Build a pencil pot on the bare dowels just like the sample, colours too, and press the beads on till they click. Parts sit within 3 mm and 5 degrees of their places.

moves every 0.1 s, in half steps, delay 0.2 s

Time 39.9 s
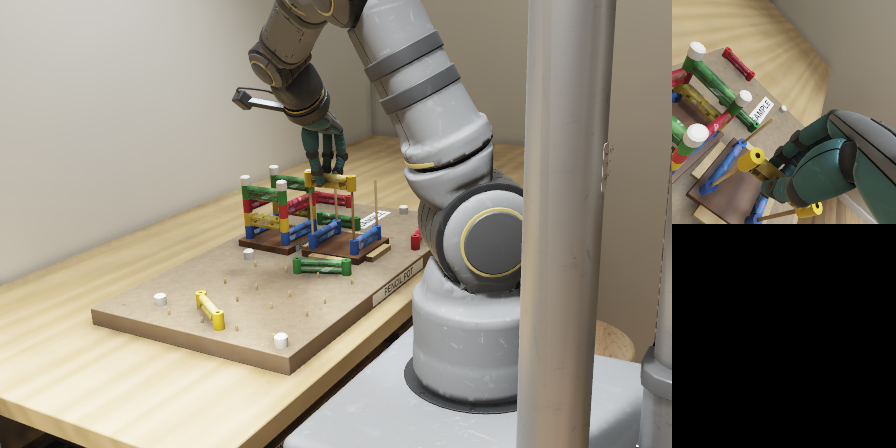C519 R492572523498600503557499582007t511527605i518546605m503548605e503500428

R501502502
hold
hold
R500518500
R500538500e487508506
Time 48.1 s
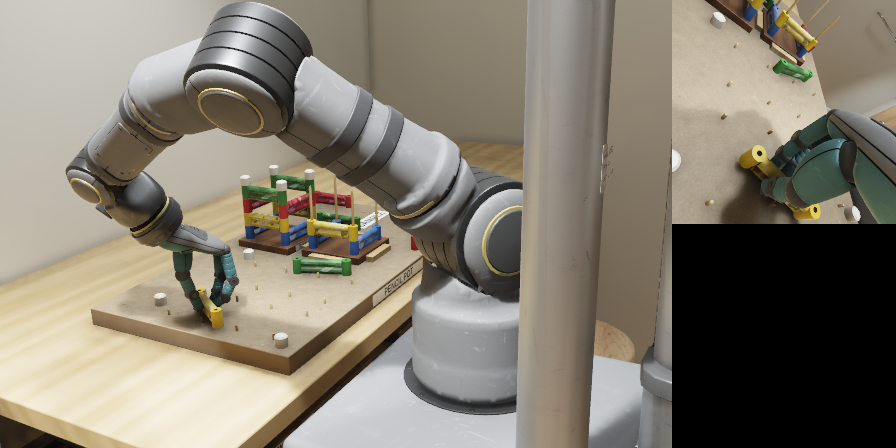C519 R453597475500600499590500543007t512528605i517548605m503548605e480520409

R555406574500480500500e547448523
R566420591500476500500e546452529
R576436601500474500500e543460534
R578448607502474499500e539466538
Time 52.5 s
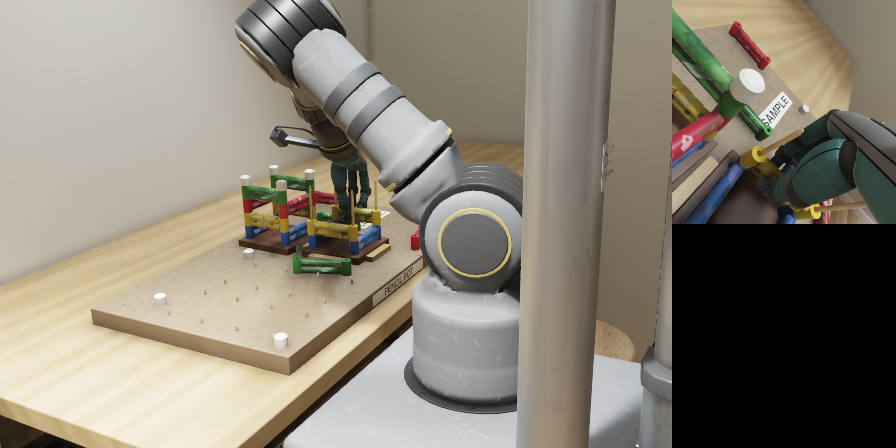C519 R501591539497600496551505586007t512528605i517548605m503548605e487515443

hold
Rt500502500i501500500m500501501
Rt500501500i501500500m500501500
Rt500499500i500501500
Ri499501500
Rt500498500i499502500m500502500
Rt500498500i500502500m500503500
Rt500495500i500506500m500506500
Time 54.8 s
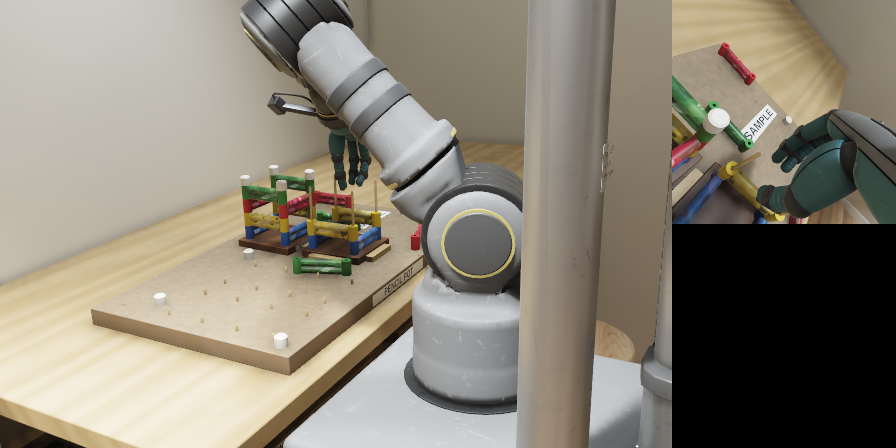C519 R501578539497600496551505586024t512521604i517558605m504558606e489512440

R500428500
R500450500
R500474500
hold
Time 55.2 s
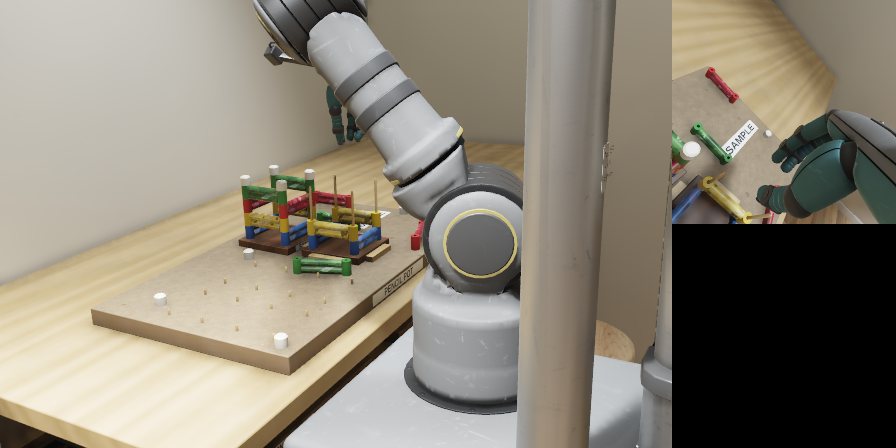C519 R501559539497600496551505586024t512521604i517558605m504558606e492509438

hold
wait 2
R500496500500496500500
R499486498500490500500
R499470496499480498500
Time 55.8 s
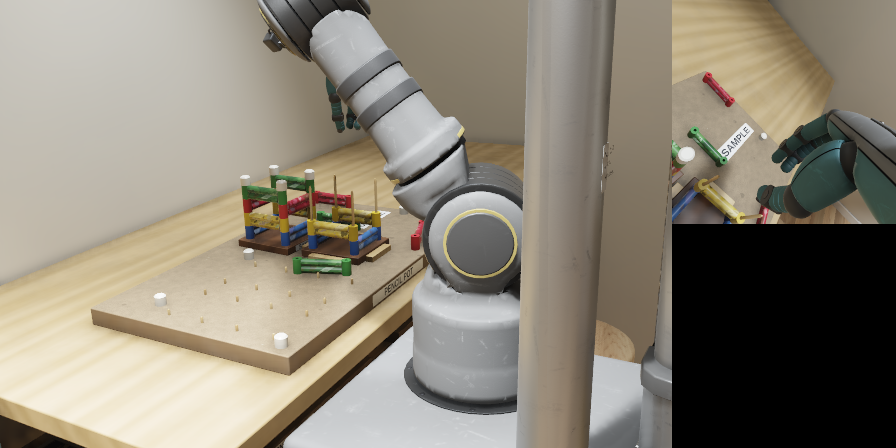C519 R501556539497600496551505586024t513521604i517558605m504558606e493508438

R501452492499468498500
R505436488500454497500
R512426484502444496500
R521420482505434493500
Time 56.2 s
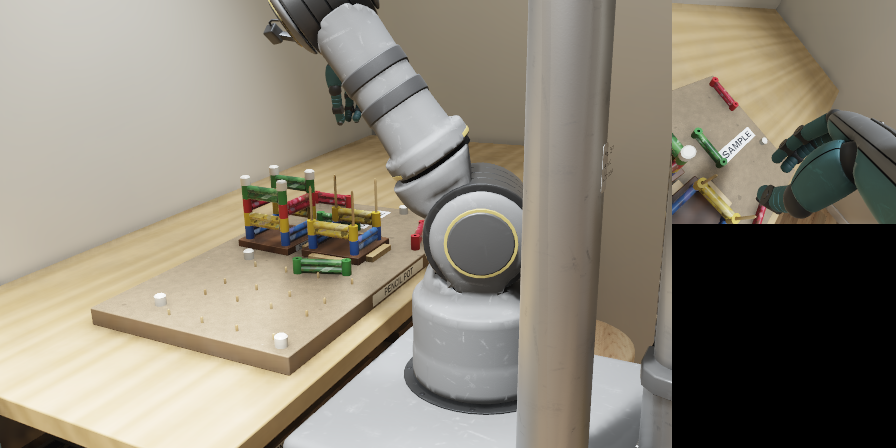C519 R501552538498600495542505591024t512521604i517558605m504558606e496506437

R531422484506426492500
R545428487508420491500
R556442494511416488500
R565460501514414488500
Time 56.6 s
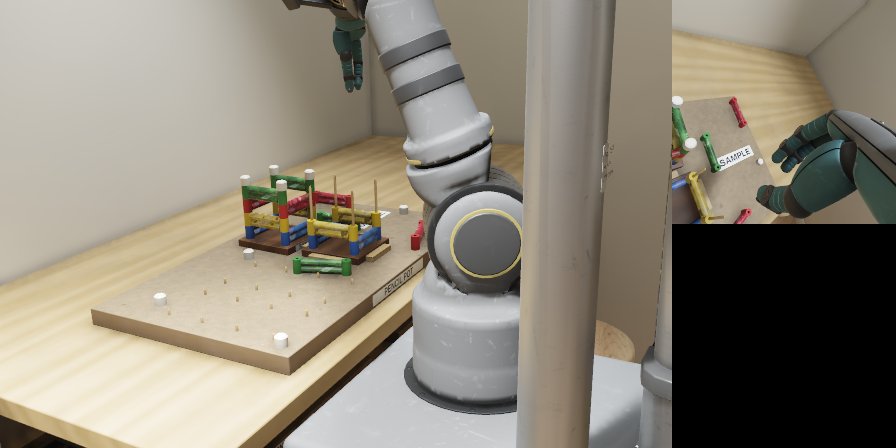C519 R504538535503600498507502600024t513521604i517558605m504558606e510498432

R569482509518414487500
R568506517518414487500
R565528525521418487500
R555548532522422489500
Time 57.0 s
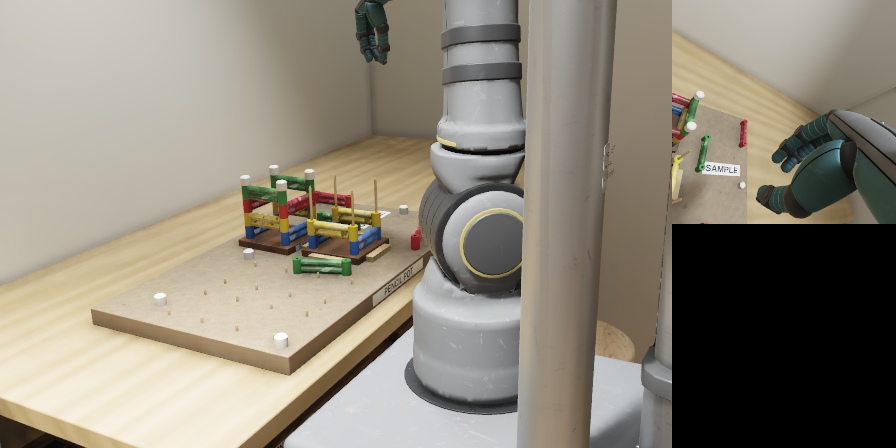C519 R513530534508599506464497593024t513521604i517558605m504558606e533495431

R544562535523428490500
R530572535523434490500
R519574534522442491500
R509572529519450494500
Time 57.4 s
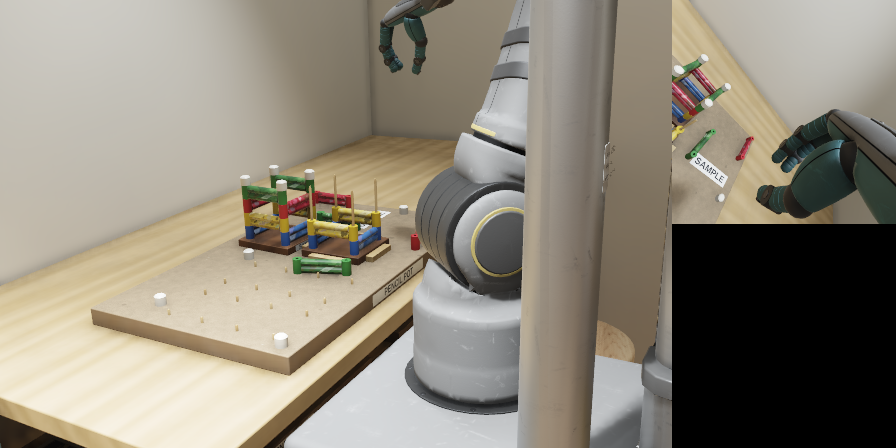C519 R523535539508597522424491565024t513521604i517558605m504558606e555501438

R503562524516460497500
R499550517511470498500e529534527
R498534510509480498500
hold
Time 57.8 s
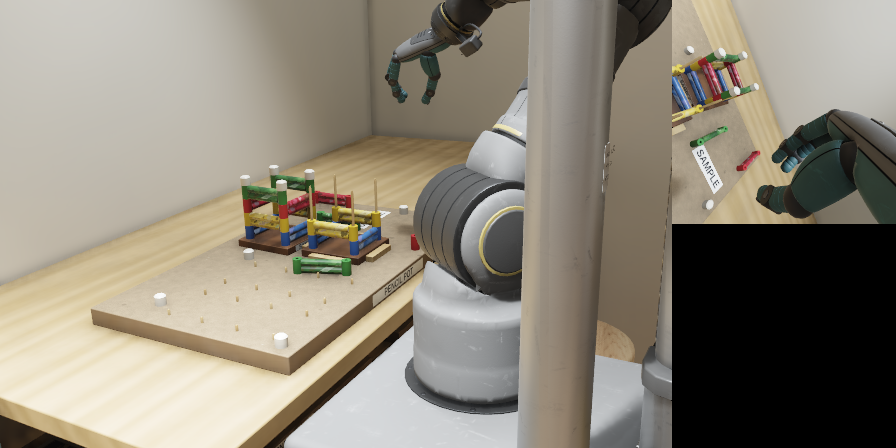C519 R527548545502593536407489535024t513521604i517558605m504558606e567511446

hold
R497500500
hold
hold
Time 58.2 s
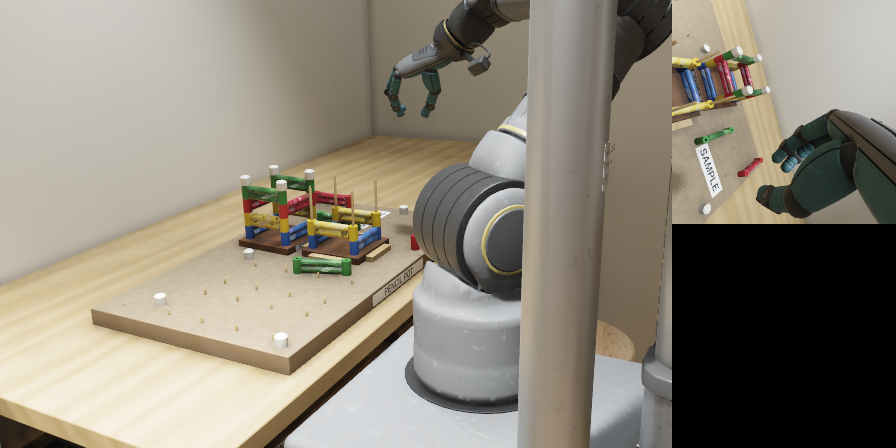C519 R527553547499591541403488523024t513521604i517558605m504558606e569514448

hold
hold
hold
R497500500
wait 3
Re492494499
Re476480497
Re461468495
Re449462494
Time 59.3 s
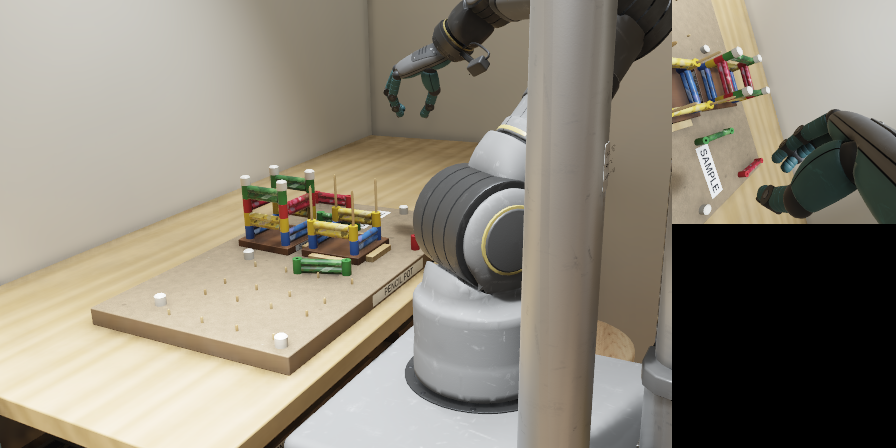C519 R527553546499591541403488523024t513521604i517558605m504558606e569514448

Re446464497
Re445466498
Re446470499
Re445474501
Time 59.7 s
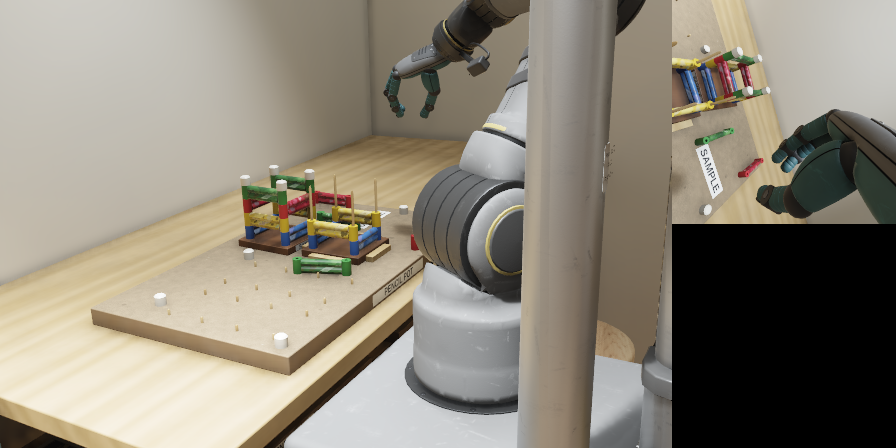C519 R526553546499591540403489523024t513521604i517558605m504558606e561508447

R497500497503500500500e451478495
R497506484514500501500e459474472
R499520466524500500500
R502550442527500500500
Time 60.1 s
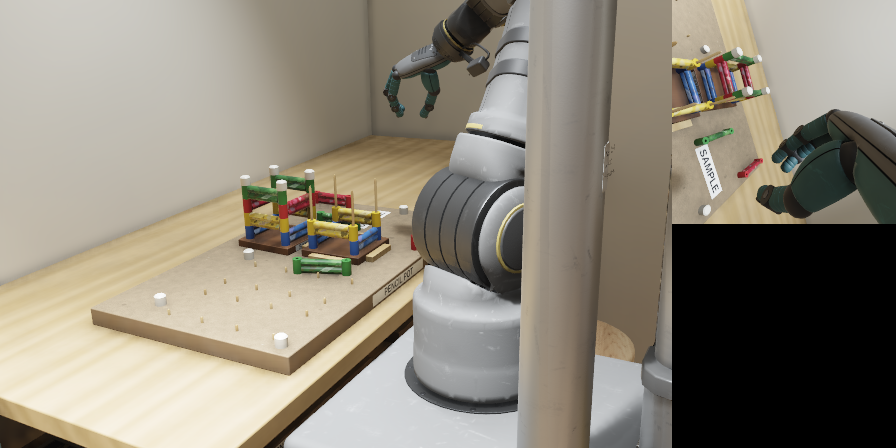C519 R526553546498591541403488523024t513521604i517558605m504558606e552503447

R502580426518500500500
R502602426500500500500
R501604438483500499500
R500590457475500498500
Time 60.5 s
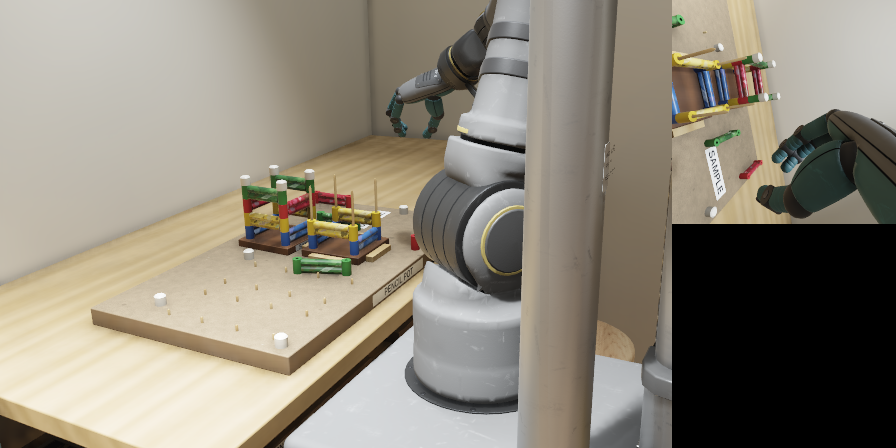C519 R527562537498585553403485521024t513521604i517558605m504558606e546498437

R499572474475500498500
R498548489
R499530496
hold
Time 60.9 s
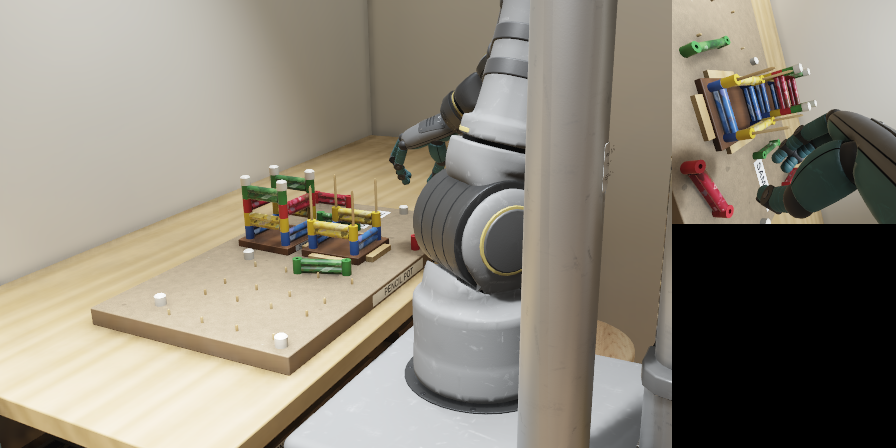C519 R527577529499591542403488523024t513521604i517558605m504558606e548499437

hold
hold
R497502503497500500500
R497506505489500499500
R496514511476500500500
